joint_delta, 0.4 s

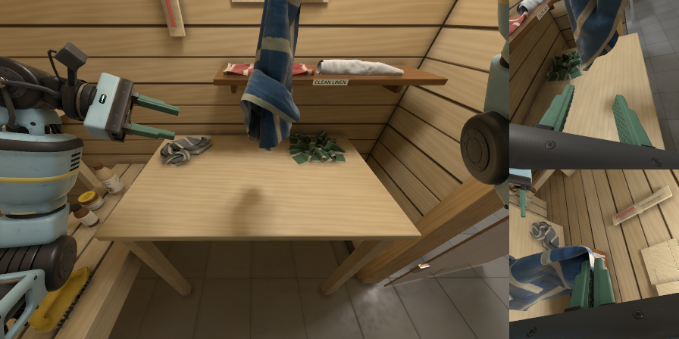R joints 127 18 -29 93 -112 90 -50, 552 -61 1349, 65 67 -36, 49 0 87, 3. L joints 83 27 -5 102 -88 95 -59, 549 178 1097, 23 -88 -40, -86 0 -50, 50. Torso joints 356. Base. Head 0 42. Camera 215 0 1263, 74 0 -67, 0 -100 0

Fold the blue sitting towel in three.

R508493497492495492496497 B500500500 E499500
